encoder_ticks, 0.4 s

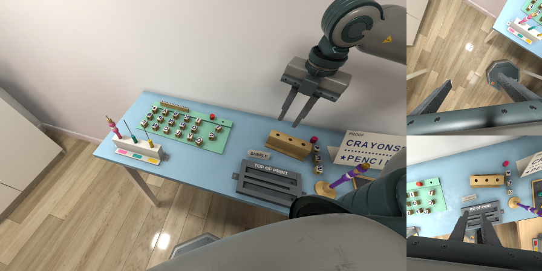R joints 90 81 -72 140 -76 101 -61, 359 -386 258, 1 1 -100, -85 -53 -1, 32. L joints 118 76 -86 116 -69 115 -135, 423 457 390, 0 0 -100, 0 -100 0, 128. Torso joints 825. Base. Camera 124 -26 634, 57 -21 -80, -35 -94 0
3073,2973,1231,3646,1183,3196,1350,32,3392,2916,1074,3371,1268,3354,513,128,825,0,0,2048

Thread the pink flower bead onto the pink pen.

3095,3252,1195,3611,1161,3207,1112,32,3393,2914,1074,3369,1268,3355,513,128,824,0,0,2048
